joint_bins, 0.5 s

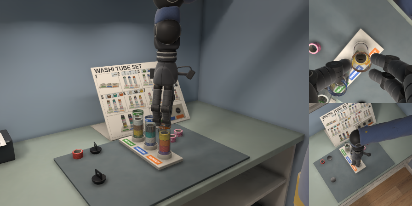R joints 98 26 -117 101 -66 2 28, 752 -94 156, 0 0 -100, -72 70 0, 32, tips 0 -28 176, 15 26 178, -15 26 178. Torso joints 851. Base. Camera 80 304 442, 84 -45 -29, -47 -88 1

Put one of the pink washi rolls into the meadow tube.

131 130 128 125 126 132 120 68 128 127 128 128 129 128 128 130 128 128 128 128 128
